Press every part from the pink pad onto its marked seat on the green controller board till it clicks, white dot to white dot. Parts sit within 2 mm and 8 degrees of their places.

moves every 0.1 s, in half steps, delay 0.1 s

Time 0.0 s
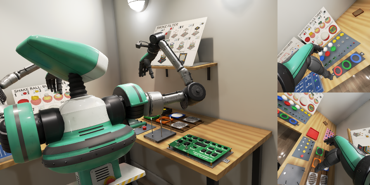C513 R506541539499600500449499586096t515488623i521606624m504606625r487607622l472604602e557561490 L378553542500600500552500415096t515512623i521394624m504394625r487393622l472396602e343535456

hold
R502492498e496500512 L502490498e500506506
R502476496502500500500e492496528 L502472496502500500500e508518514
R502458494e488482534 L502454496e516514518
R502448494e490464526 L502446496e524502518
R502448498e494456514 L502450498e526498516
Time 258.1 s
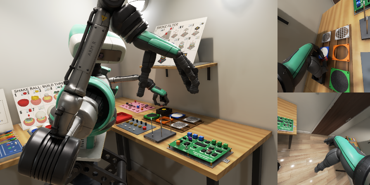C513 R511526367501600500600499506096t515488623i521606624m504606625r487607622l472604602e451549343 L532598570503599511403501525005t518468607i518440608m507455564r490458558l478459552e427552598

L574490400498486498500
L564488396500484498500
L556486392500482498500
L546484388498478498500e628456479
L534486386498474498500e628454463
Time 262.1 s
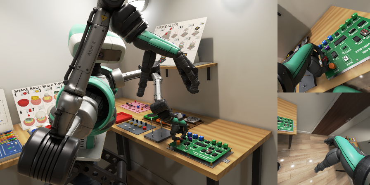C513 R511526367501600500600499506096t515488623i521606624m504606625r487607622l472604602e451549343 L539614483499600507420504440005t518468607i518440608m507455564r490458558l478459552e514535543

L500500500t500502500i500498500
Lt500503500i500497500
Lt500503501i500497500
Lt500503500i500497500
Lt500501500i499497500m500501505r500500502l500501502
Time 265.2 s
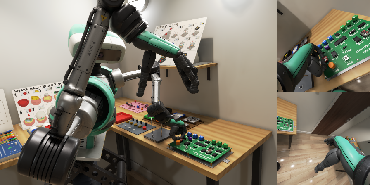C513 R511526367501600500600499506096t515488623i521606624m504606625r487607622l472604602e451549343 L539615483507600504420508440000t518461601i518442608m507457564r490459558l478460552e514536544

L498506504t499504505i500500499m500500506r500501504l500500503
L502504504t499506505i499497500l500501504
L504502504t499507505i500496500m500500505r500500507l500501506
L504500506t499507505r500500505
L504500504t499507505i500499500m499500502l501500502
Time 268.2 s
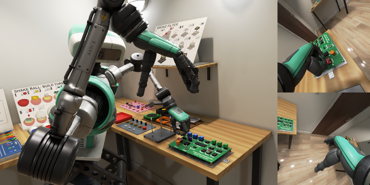C513 R511526367501600500600499506096t515488623i521606624m504606625r487607622l472604602e451549343 L540609482505600495437507577000t518462606i519444608m506457574r490460566l479461560e495525575

hold
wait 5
L496508502
L492516504
L494518504
L498514502
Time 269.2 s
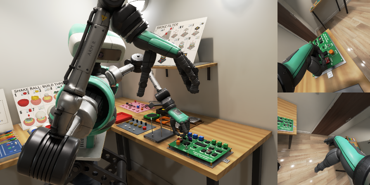C513 R511526367501600500600499506096t515488623i521606624m504606625r487607622l472604602e451549343 L539612483505600495437507577000t518462606i519444608m506457574r490460566l479461560e495527575

L500510500498500500500
L502508500
L500506500
L500508500
L500510500
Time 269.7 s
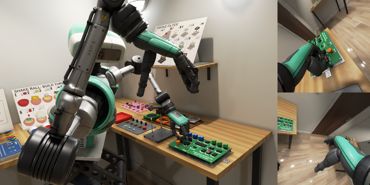C513 R511526367501600500600499506096t515488623i521606624m504606625r487607622l472604602e451549343 L539614483505600494437508577000t518462606i519444608m506457574r490460566l479461560e496529576

L498514502i499499500
L498516502i499499501
L498518502
L498520502t501499500i500500501
L496518502t501497499i500502500m500500498r500500498l500500498
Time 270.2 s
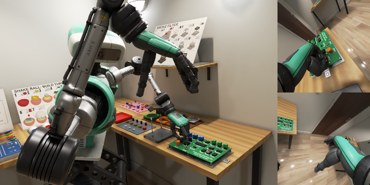C513 R511526367501600500600499506096t515488623i521606624m504606625r487607622l472604602e451549343 L540615483505600494437508577000t517462605i519444606m506457574r490460566l479461560e496530576

L496518502t501495498i501504499m500500497r500500497l501500497
Lm500500497r500500497
Lm500500497r500500497l501499497
Lm500500497r500500497
Ll500500498
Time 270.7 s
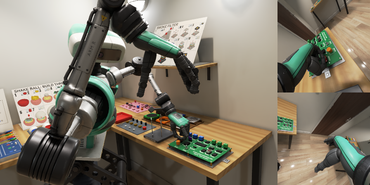C513 R511526367501600500600499506096t515488623i521606624m504606625r487607622l472604602e451549343 L540616483506600493437509577000t518458603i520445605m506456570r490460562l479460556e496531576

L494502502t500502501i500501501m500501500r499500500l501500500
L496490500t500506502i499497502m500500503r500500502l501501502
L498476500502502500500t499509503i498494502m500500505l500501504e494494504
L500462500i499494502m500500502r500500502e490488506
L504444506502498500500t500504501m500500502r500500502l500500503
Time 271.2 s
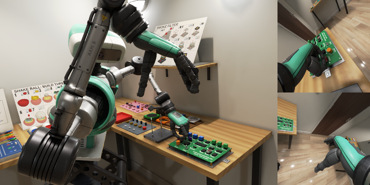C513 R512526367501600500600499506096t515488623i521606624m504606625r487607622l472604602e451549343 L539613483505600494437508577000t518463605i519442607m507457572r490460563l479461557e495530576

L512432516502492502500t500503500i499497500r500500502
L532448546500470502500t500505500i499496500r500500502l500500501
L554470578500450502500e464494530
L562484600500442502500e462514536
L554488610500440502500i500499500e460530538
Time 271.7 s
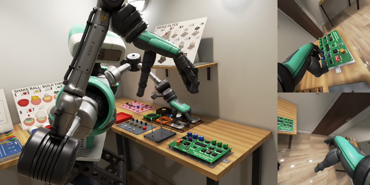C513 R511526367501600500600499506096t515488623i521606624m504606625r487607622l472604602e451549343 L546600493505600496422506562009t517471606i518436608m507457574r490460566l479461560e488524581

L529494618500444502500e446532544
L503496620500450502500e430530548
L476498616500456500500e414542550
L456500614500462500500
L446502612502468502500
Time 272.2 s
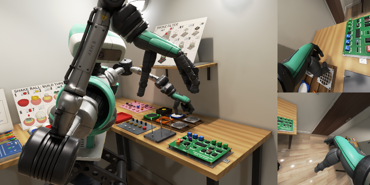C513 R511526367500600500600500506096t515488623i521606624m504606625r487607622l472604602e451550343 L550598527505600497401505514010t517471606i518435608m507457574r490460566l479461560e465537597

L442502610502474502500
L440502610502482502500
L440500612502488502500
L438498614500492502500
L438496616500494502500e384560468
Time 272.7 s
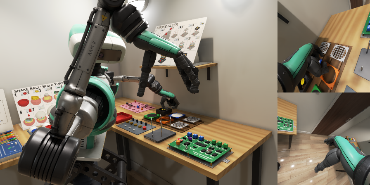C513 R511526367501600500600499506096t515488623i521606624m504606625r487607622l472604602e451549343 L535598558505600498400504495010t517471606i518435608m507457574r490460566l479461560e430554599

L436494616502496502500e398554460
L435494618e414540458
L435494620e432530460
L435490622502498502500e446524464
L433492622502496502500e460518470
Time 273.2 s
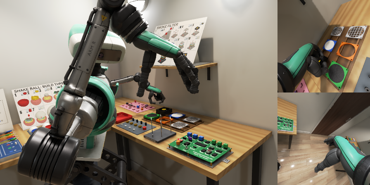C513 R511526367501600500600499506096t515488623i521606624m504606625r487607622l472604602e451549343 L518597590504600498400504492010t517471606i518435608m507457574r490460566l479461560e407565588

L433492622500494502500e470516476
L431494624500492502500e482510484
L431492622502488502500e488504490
L431496620502482502500e496502496
L433500618502480500500
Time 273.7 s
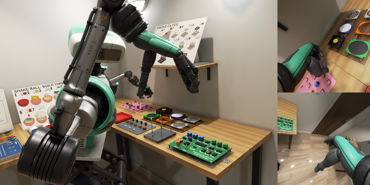C513 R511526367501600500600499506096t515488623i521606624m504606625r487607622l472604602e451549343 L501595621503600498401503485010t517471606i518435608m507457574r490460566l479461560e403567584

L433508618502476500500
L432516614502472502500e506496506
L434524612502468502500e510502506
L434534608502468500500e512498510
L436542602504466500500e512498510
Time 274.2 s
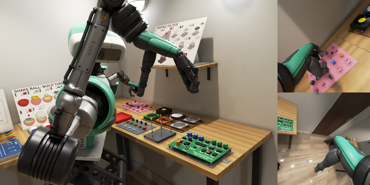C513 R511526367501600500600499506096t515488623i521606624m504606625r487607622l472604602e451549343 L481599656504600499409503460010t517471606i518435608m507457574r490460566l479461560e404567585

L442548592504468502500e518502512
L464556562504480502500
L486562528
L498550508
L500534502
